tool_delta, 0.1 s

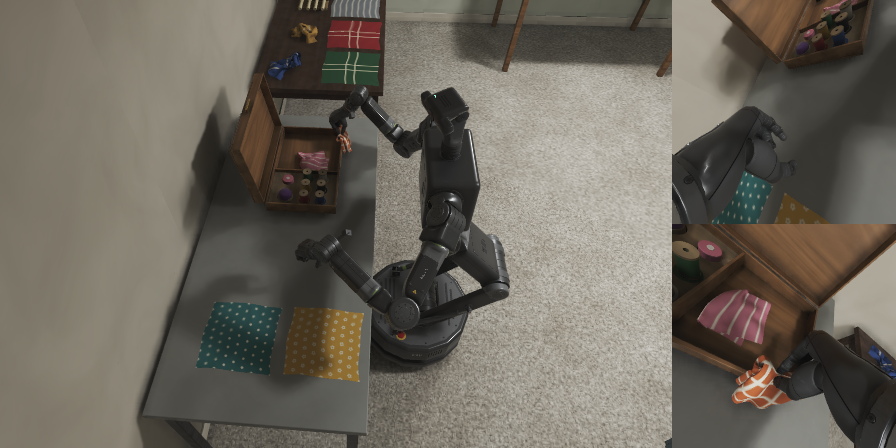R -8 1438 1681, 9 100 -2, -98 9 16, 0, tips 15 35 124, 17 50 125, 6 45 63, -11 43 56, -22 42 51. L -106 1384 933, -1 100 0, 66 0 -75, 22, tips 15 -21 125, 15 -72 126, 7 -44 74, -10 -40 66, -21 -39 59. Base. Camera 2336, -1 78 62, 100 2 0

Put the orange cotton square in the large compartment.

R502519506503500499500t504530487i506471484m500500501r500500500l501499501 L500500500500500500499t500500500i500500500m500500500r500500500l500500500 B500500500
